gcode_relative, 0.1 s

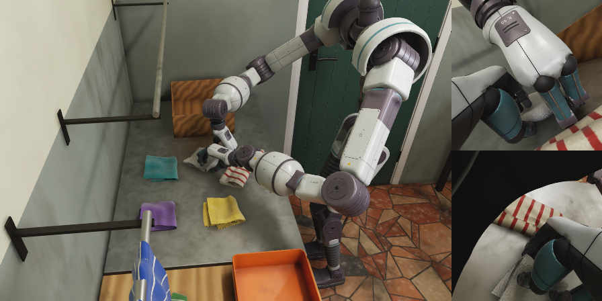R 568 -40 836, 36 -28 -89, -70 55 -46, 32, tips 21 31 153, 30 83 155, 6 83 155. L 619 28 835, 39 -29 -87, -69 53 -49, 31, tips 21 -32 153, 30 -84 155, 6 -83 154. Base. Camera 666 1351 1913, -7 -79 -60, -100 10 -1

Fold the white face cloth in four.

T1 G91 G1 X-1.7 Y0.1 Z0.4 A0.0 B0.0 C0.0 S44.6
T1 M100 (index) 0.0 -2.7 0.5
T2 G91 G1 X-0.5 Y1.0 Z-0.1 A0.0 B0.0 C0.0 S44.5
T2 M100 (thumb) -0.4 -1.4 0.3
T2 M100 (middle) 0.0 1.0 -0.2
